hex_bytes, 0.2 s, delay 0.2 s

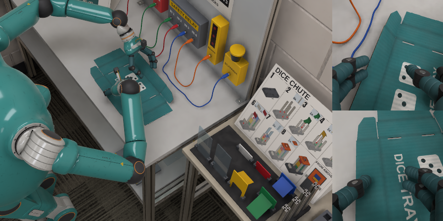R -163 1505 1192, -28 73 62, 88 -6 48, 48, tips 0 -34 145, 12 33 147, -12 30 146. L -43 1468 1255, 47 76 -45, -65 -5 -76, 56, tips 0 37 145, 12 -35 147, -12 -38 146. Base. Camera 1527, 2 81 58, 100 -3 0

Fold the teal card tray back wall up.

8008008008008008008CF8008008008008008008008148018007F0805800800800B7480080080080080080080080D803800800800
